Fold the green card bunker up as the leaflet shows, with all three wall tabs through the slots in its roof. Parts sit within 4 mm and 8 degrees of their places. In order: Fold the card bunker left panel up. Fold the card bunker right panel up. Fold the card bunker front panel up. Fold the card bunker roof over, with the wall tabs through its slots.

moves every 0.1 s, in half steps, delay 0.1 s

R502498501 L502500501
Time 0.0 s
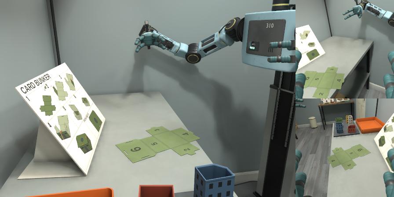C517 R501521543509525404401508493112t519434631i519566631m481566631r481434631e566538601 L593518416434513574575512565112t519566631i519434631m481434631r481566631e670561417

B504502501
B514507505
R501500498 L501500498 B528514511
B541520515
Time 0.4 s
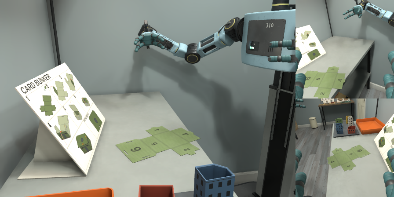C517 R499520540509525404401508492112t519434631i519566631m481566631r481434631e564538599 L592517414433513573574513566112t519566631i519434631m481434631r481566631e669561415

B549524518
B552526519
B549525519
B542521516
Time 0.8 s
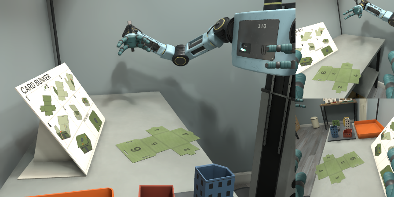C517 R480521515515525404401508487112t519434631i519566631m481566631r481434631e545538580 L580518394430513570571512569112t519566631i519434631m481434631r481566631e659561402

B531515512
B518509507
hold
hold
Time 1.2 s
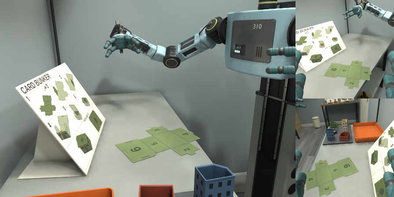C517 R472521501518525405402508484112t519434631i519566631m481566631r481434631e532538566 L575518383428513568569512572112t519566631i519434631m481434631r481566631e652561392

hold
hold
hold
hold
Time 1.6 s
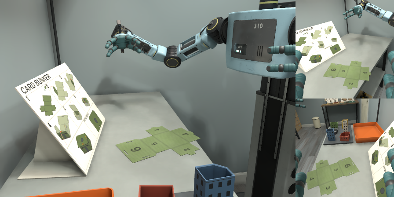C517 R473520502517525405402508484112t519434631i519566631m481566631r481434631e532538566 L575518385428513568569512571112t519566631i519434631m481434631r481566631e652561392

hold
hold
hold
hold
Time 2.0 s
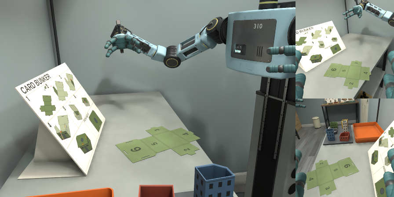C517 R472520502517525405402508484112t519434631i519566631m481566631r481434631e532538565 L575518384428513568569512571112t519566631i519434631m481434631r481566631e652561392

hold
hold
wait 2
R502508501e500510500 L502510501e500510500
R502522501e498524499 L502524501e500524500
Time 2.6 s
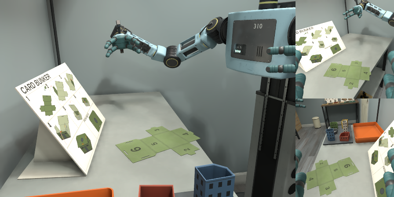C517 R472520502517525405402508484112t519434631i519566631m481566631r481434631e532538565 L575518384428513568569512571112t519566631i519434631m481434631r481566631e652561392

R502536501e498536499 L502536501e500536500
R502534501e498536499 L502534501e499536498
R502522501 L502522501
hold
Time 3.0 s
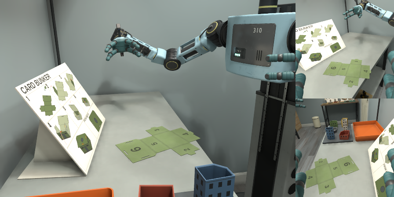C517 R472525502517525405402508484112t519434631i519566631m481566631r481434631e532542565 L575523384428513568569512572112t519566631i519434631m481434631r481566631e652565392

hold
hold
R508508492504504495500t500507500i500493500m500493500r500507500 L493508502500498494500t500493500i500507500m500507500r500493500
R515518483508510488500t500512500i500488500m500488500r500512500 L480518505499496487500t500488500i500512500m500512500r500488500
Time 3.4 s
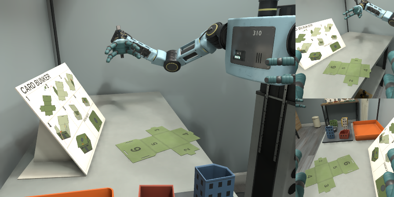C517 R472526502517525405402508484112t519434631i519566631m481566631r481434631e532543565 L575524384428513568569512571112t519566631i519434631m481434631r481566631e652567392

R523532471512518479500t500512500 L464532509499494481500t500488500i500512500m500512500r500488500
R531542465516524471500t500511499i500489499m500489499r500511499 L454542510499492475500t500489500i500511500m500511500r500489500
R534548460517528467500t500511500i500489500m500489500r500511500 L445548512498492470500t500489500i500511500m500511500r500489500
R537550458518530466500t500511500i500489500m500489500r500511500 L441550510498490468500t500489500i500511500m500511500r500489500
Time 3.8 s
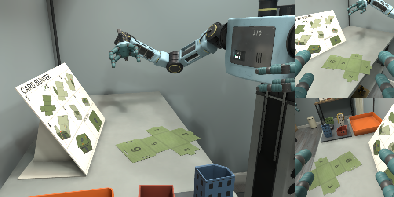C517 R475531497511530405402520494087t519449631i519552631m481552631r481448631e535546568 L569529385427520566568505573088t519551631i519447631m481447631r481553631e652566391

R537550456518530466500t500512500i500488500m500488500r500512500 L441550510499488466500t500489500i500511500m500511500r500489500
R537550458515530467500t500512500i500489500m500489500r500511500 L441550510499486466500t500489500i500511500m500511500r500489500
R536548460515532467500t500512500i500489500m500489500r500511500 L440550512498486468500t500490500i500511500m500511500r500489500
R538548461514532466500t500512500i500488500m500488500r500512500 L440550514497486468500t500495500i500509500m500509500r500491500
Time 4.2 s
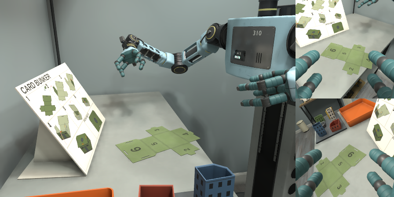C517 R480539491502538408408537513060t519463631i519539631m481539631r481461631e541548573 L560537387429533562563493577062t519538631i519460631m481460631r481540631e653563386

R537548463514534466500t500512500i500488500m500488500r500512500 L443550517497484468500t500496500i500505500m500505500r500495500
R537548463513534468500t500512500i500488500m500488500r500512500 L445548520497484468500
R537548465511536468500t500512500i500488500m500488500r500512500 L446546522498482470500t500497499
R536546467511536470500t500513500i500487500m500487500r500513500 L447542525498482470500t500499500i500502500m500502500r500498500
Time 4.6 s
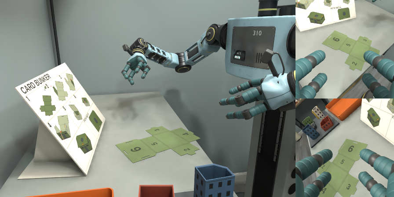C517 R486547485493546411420551532032t519478631i519526631m481526631r481474631e546548577 L550545389431546556556484582051t519533631i519466631m481466631r481534631e651559380

R538546467509538469500t500506500i500487500m500487500r500513500 L449536525498482470500
R538544469509538469500t500506500i500492500m500492500r500508500 L451530526496482470500t500501500
R538542469506538471500i500494500m500494500r500506500 L455524529495480472500
R535538470506540471500t500503499i500498499m500498499r500502499e508506500 L458518530495480472500
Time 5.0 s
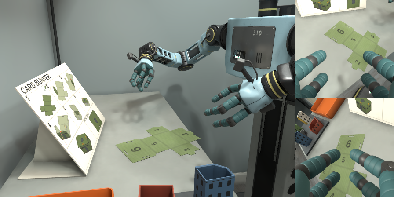C517 R491555479483552416438561550010t519488631i519514632m481514632r481486632e549546580 L542551393435558549545476586049t519532631i519467632m481467632r481533632e647554373

R535534470504540472500t500502499i500498499m500498499r500502499e506514493 L462512531497478472500
R531530471504542472500t500501500i500498500m500498500r500502500 L467504530497478472500
R526524468502542471500 L471502531497478474500
R516518465501542473500 L474502532495478474500
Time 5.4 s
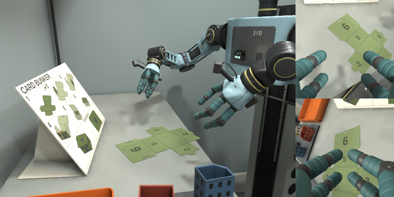C517 R496561475474558423460567563005t519490631i519511631m481511631r481489631e550548580 L536554398440568541531472591049t519533631i519468632m481468632r481532632e640548366

R508514463501542473500i500499500m500499500r500501500 L479504531494478476500
R504510462501542475500 L483506533494478476500
R505512460500544477500 L487510532494476476500
R510514457498546477500 L489514532494476476500
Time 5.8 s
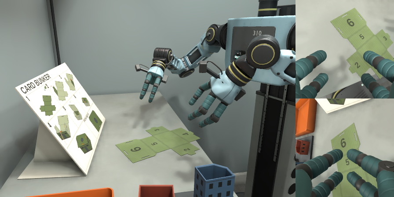C517 R497563469466563430485570570004t519490631i519511631m481511631r481489631e548554573 L532555402446577533516471594049t519533631i519468632m481468632r481532632e629546363

R514516456498546479500 L489518530494476476500
R521518456495546480500 L490520528494476478500
R529520456495546480500 L487520523492476477500
R535522458495546482500 L486522521492476477500
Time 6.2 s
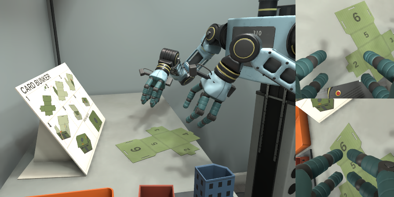C517 R499567463458567439511571569004t519490631i519511631m481511631r481489631e547561562 L530558406453585523499473596049t519533631i519468632m481468632r481532632e619547365

R543520458495546482500e509536430 L483524518491474479500
R551520460494544484500e458488465 L481526517491474479500
R560522465492544485500e397426496 L477528516491474481500
R561528474492546485500e356374503 L475530516491474481500
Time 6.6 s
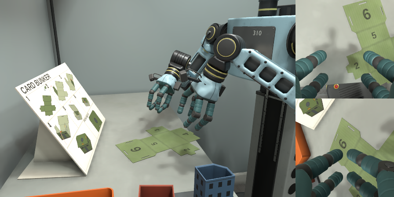C517 R505570456450569448534571562004t519490631i519511631m481511631r481489631e548567552 L528562409461591514483478596049t519533631i519468632m481468632r481532632e609548368

R561538488492548485500e354356486 L474534518491476481500e444496524
R562544501492548485500e378362460 L474538518490476483500e450488517
R570552509493542488500e403376440 L474548520492480485500
R577560513494534490500e425394425 L471554523493484490500
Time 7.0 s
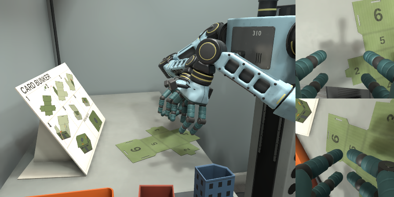C517 R515575453443570457553571547004t519490631i519511631m481511631r481489631e527548550 L523568411470595505468485594049t519533631i519468632m481468632r481532632e600548371

R578564518498524493500e442408417 L470558525
R573566520500516494500e460424414 L470556527497494497500
R561556521e473440426 L475548522
R547546517501506496500e481456441 L483536518
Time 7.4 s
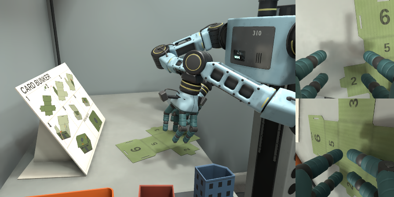C517 R527585455440571463560570537004t519490631i519511631m481511631r481489631e517534537 L518577414474596500462489592049t519533631i519468632m481468632r481532632e594549375

R530528512e490472462 L490522512
hold
hold
hold
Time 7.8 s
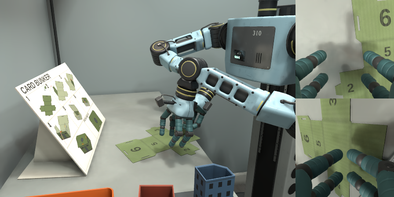C517 R532589457440572464562570536004t519490631i519511631m481511631r481489631e515529529 L516581416474596500462489592049t519533631i519468632m481468632r481532632e593550378

hold
hold
hold
R502500501
R504500501
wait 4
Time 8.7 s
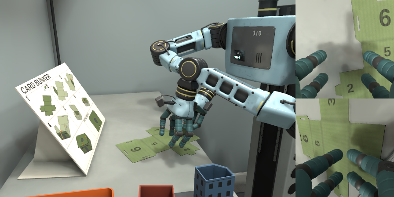C517 R532590457440572465562569537004t519490631i519511631m481511631r481489631e515528529 L516581416473596500462489592049t519533631i519468632m481468632r481532632e593551378

R501506498e500496494
R501514498e497490487
R501520498e497486481
R500522500e497486482 L502498501
R500520500e499490483
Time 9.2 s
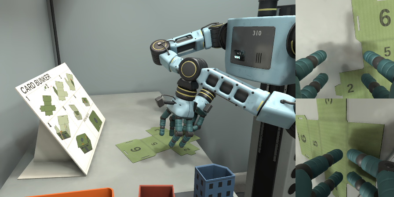C517 R532592456440572465562569537004t519490631i519511631m481511631r481489631e514527527 L516581416473596500462489592049t519533631i519468632m481468632r481532632e593551378

R502516501e500492485
R502512501e499492487
R502510501
hold
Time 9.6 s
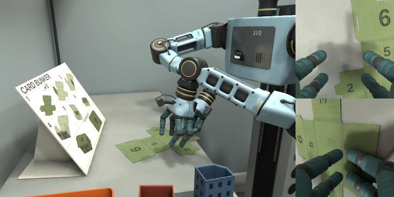C517 R532594456440572464562569536002t519490631i519509631m481509631r481489631e514526525 L517581416473596500462489592049t519533631i519468632m481468632r481532632e593550378

Ri500503501m500503501
hold
Ri500505502m500505502
Ri500506502m500506502
hold
Ri500507503m500507503 L501500502500498500500
Ri500508503m500508503 L501502502
L503506503500496500500
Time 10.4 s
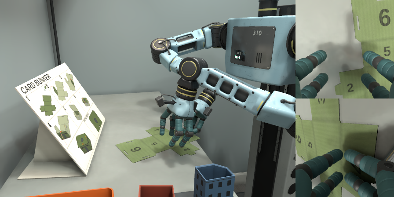C517 R532595456440572465562569537001t519490631i519507630m481507630r481489631e514526524 L517581416473596500462489592049t519533631i519468632m481468632r481532632e593551378

R495504496i500509503m500509503 L505510504501494498500
R490504491500502500500 L507514506501492498500
R480504482500504500500i500510504m500510504 L507518506500490500500
R472504474500508500500 L505522505500492500500
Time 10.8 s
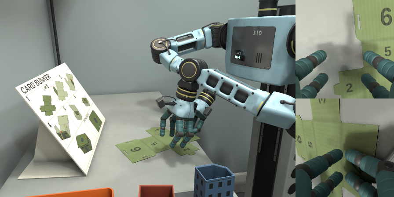C517 R532594456440572465562569537002t519490631i519508630m481508630r481489631e514525524 L517582417474597500459489591049t519533631i519468632m481468632r481532632e593551378

R467504468499508502500 L503526503500492500500
R465506468499508502500i500510503m500510503 L501526502
R467506470499508502500 L502526501
R473506476500506500500i500510503m500510503 L502522501
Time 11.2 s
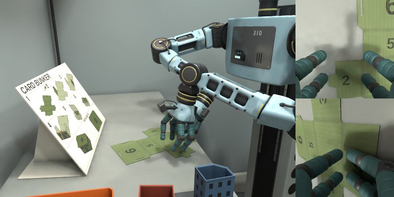C517 R528594452439572467563570534003t519490631i519509631m481509631r481489631e514525522 L518586418474597498455489589049t519533631i519468632m481468632r481532632e594553379

L502518501
R493508494 L500514500
Ri500510503
L500504500
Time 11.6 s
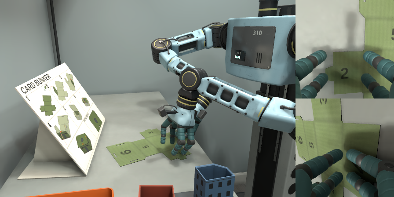C517 R525594449438572469564569533004t519490631i519510631m481510631r481489631e515526521 L518589418474597498455489589049t519533631i519468632m481468632r481532632e595553379

hold
Rm500510504
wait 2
L504510501500498500500
Ri500511504 L506518502
Rm500511504 L506524502
